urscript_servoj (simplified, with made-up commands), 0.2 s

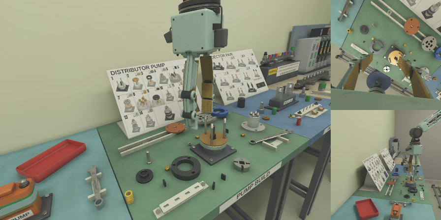R joints 29 27 99 0 54 -4, 676 -363 162, 0 -1 -100, -42 -91 1, 102. Torso joints 9. Base. Camera 695 54 344, 17 -91 -37, -99 -15 -9
servoj([0.5093, 0.4657, 1.7289, -0.0076, 0.9419, -0.0659])
rq_move(107)
set_torso([0.009])
set_base([0.000, 0.000, 0.0000])

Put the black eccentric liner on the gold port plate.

servoj([0.4566, 0.4966, 1.7237, -0.0024, 0.9168, -0.1126])
rq_move(104)
